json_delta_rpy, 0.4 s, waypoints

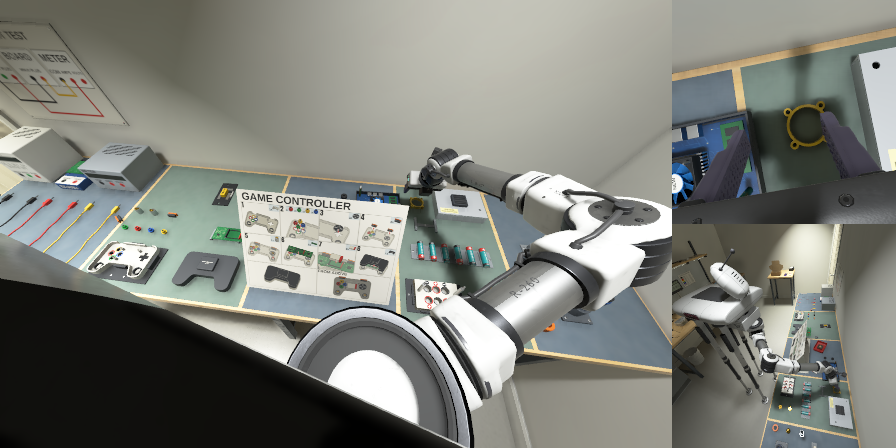R 884 -43 80, 45 13 -89, 26 -96 -1, 64. Base. Head 21 54. Camera 239 26 658, 56 21 -80, 35 -94 0

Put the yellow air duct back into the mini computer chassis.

{"arm": {"position": {"x": 11.2, "y": -20.2, "z": -26.0}, "rotation": {"roll": -0.1, "pitch": -0.2, "yaw": -0.1}}, "base": {"forward": -0.2, "left": 0.0, "turn_left": 0.0}}
